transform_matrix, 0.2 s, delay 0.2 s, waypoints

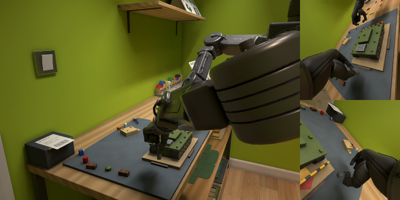R 478 -59 66, 9 2 -100, 96 26 9, 12, tips 14 22 90, 14 57 92, 5 36 63, -8 34 56, -18 33 50. L 391 228 89, 6 -5 -100, -78 62 -8, 0, tips 13 -31 104, 13 -47 105, 5 -37 55, -8 -34 50, -18 -33 45. Base. Camera 142 760 411, 44 -85 -27, -89 -46 -2
right matrix: -0.262 0.961 0.086 0.478 0.965 0.261 0.023 -0.059 0.000 0.089 -0.996 0.066; gripper: 0.012; thumb: 0.014 0.022 0.090; index: 0.014 0.057 0.092; middle: 0.005 0.036 0.063; ring: -0.008 0.034 0.056; little: -0.018 0.033 0.050
left matrix: -0.621 -0.781 0.060 0.391 -0.784 0.619 -0.048 0.228 0.000 -0.077 -0.997 0.089; gripper: 0.000; thumb: 0.013 -0.031 0.104; index: 0.013 -0.047 0.105; middle: 0.005 -0.037 0.055; ring: -0.008 -0.034 0.050; little: -0.018 -0.033 0.045
base: 0.000 0.000 0.000

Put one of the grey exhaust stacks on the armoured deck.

right matrix: -0.262 0.962 0.071 0.478 0.965 0.261 0.019 -0.059 -0.001 0.074 -0.997 0.067; thumb: 0.015 0.022 0.090; index: 0.015 0.057 0.092; middle: 0.005 0.036 0.062
left matrix: -0.503 -0.861 0.077 0.448 -0.864 0.501 -0.043 0.155 -0.001 -0.088 -0.996 0.108; thumb: 0.014 -0.042 0.100; index: 0.015 -0.036 0.101; middle: 0.005 -0.037 0.054; ring: -0.008 -0.034 0.049; little: -0.018 -0.034 0.044
base: 0.001 0.000 0.001
